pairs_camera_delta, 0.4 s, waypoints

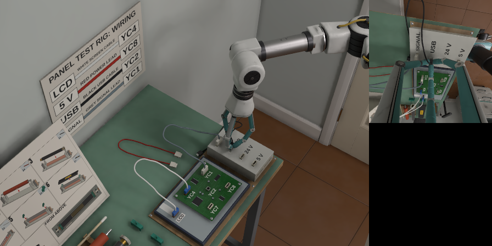R 144 65 1695, -11 72 68, 52 62 -58, 4, tips 0 -7 199, 8 7 200, -5 5 199. Base. Camera 1437, 0 -63 -78

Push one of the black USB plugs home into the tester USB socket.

position x=-2 y=+0 z=+0 rotation rx=+0.5 ry=+4.1 rz=+0.0 grip=+26 thumb thumb_x=+0 thumb_y=+23 thumb_z=-9 index index_x=-29 index_y=-19 index_z=-16 middle middle_x=+25 middle_y=-17 middle_z=-14 | base forward=+0 left=+0 turn_left=+0.0
